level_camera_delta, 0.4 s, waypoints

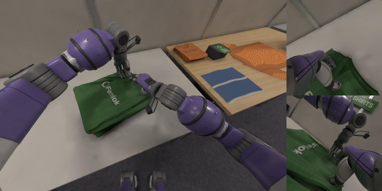R -23 379 322, -27 88 39, -51 -48 71, 45, tips 15 17 124, 21 77 125, 4 77 125, -12 78 122. L -88 380 411, 26 89 -37, 51 -45 -73, 45, tips 15 -16 124, 21 -77 126, 4 -76 125, -12 -77 122. Base. Head 0 54. Camera 1273, 0 81 59, 100 0 0

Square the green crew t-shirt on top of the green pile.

R501501501500500500501t499500500i500500500m500500500r500500500 L500502501500500500501t500500500i500500500m500498500r500500500 B500500500
